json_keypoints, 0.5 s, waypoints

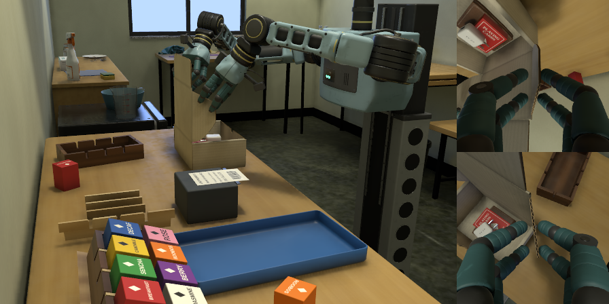R 574 -133 995, 48 34 -81, 58 -82 0, 11, tips 18 -14 131, 19 14 131, -19 15 131, -19 -13 130. L 573 132 994, 47 -34 -81, 58 82 -1, 14, tips 19 16 131, 19 -13 131, -19 -14 131, -19 14 131. Base. Camera 915 1276 1234, -31 -90 -30, -95 32 1
{"right": {"points": [516.6, -172.9, 1092.1, 564.6, -119.7, 994.6, 582.7, -145.3, 994.6], "thumb": [18.5, -13.8, 130.5], "index": [18.6, 13.8, 130.7], "middle": [-18.6, 15.3, 130.9], "ring": [-18.6, -12.7, 130.5]}, "left": {"points": [516.9, 172.6, 1091.6, 583.2, 145.4, 993.9, 563.8, 118.0, 994.1], "thumb": [18.5, 16.3, 130.9], "index": [18.6, -13.4, 131.0], "middle": [-18.6, -14.0, 131.2], "ring": [-18.6, 14.2, 131.3]}, "base": [0.0, 0.0, 0.000]}

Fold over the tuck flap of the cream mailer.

{"right": {"points": [504.4, -166.7, 1201.8, 534.9, -123.1, 1093.0, 562.7, -140.4, 1099.0], "thumb": [18.4, -14.4, 130.5], "index": [18.6, 14.9, 130.6], "middle": [-18.6, 14.7, 130.6], "ring": [-18.6, -14.8, 131.3]}, "left": {"points": [514.4, 230.2, 1102.6, 593.9, 190.9, 1020.0, 566.2, 175.9, 1007.5], "thumb": [18.5, 15.7, 130.9], "index": [18.6, -14.9, 131.0], "middle": [-18.6, -15.5, 131.2], "ring": [-18.6, 15.1, 131.3]}, "base": [0.0, 0.1, 0.000]}
